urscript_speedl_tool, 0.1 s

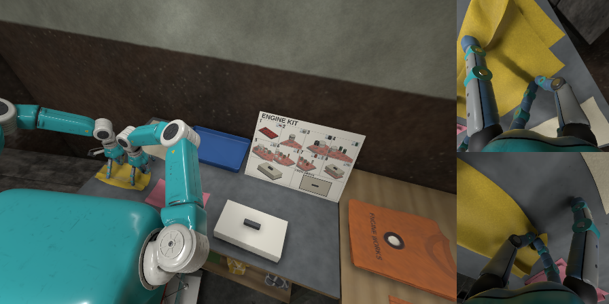R -370 767 595, 0 100 1, 93 0 -36, 0, tips 0 -3 124, 77 0 121, 0 10 124, -76 0 121. L -490 768 642, -1 100 2, -96 -1 28, 0, tips 0 14 125, 92 0 112, 0 3 124, -92 0 112. Base. Camera 782, 2 72 69, 100 -3 0

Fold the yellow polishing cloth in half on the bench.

speedl(in_tool([0.000, 0.000, 0.000, 0.00, 0.00, 0.00]), a=5) # right
rq_move(255) # right
set_thumb([0.000, 0.000, 0.000]) # right
set_index([0.000, 0.000, 0.000]) # right
set_middle([0.000, 0.000, 0.000]) # right
set_ring([0.000, 0.000, 0.000]) # right
speedl(in_tool([0.000, 0.000, 0.000, 0.00, 0.00, 0.00]), a=5) # left
rq_move(255) # left
set_thumb([0.000, -0.027, -0.022]) # left
set_index([-0.015, 0.000, 0.019]) # left
set_middle([0.000, 0.069, -0.042]) # left
set_ring([0.010, 0.000, 0.014]) # left
set_base([0.000, 0.000, 0.00])
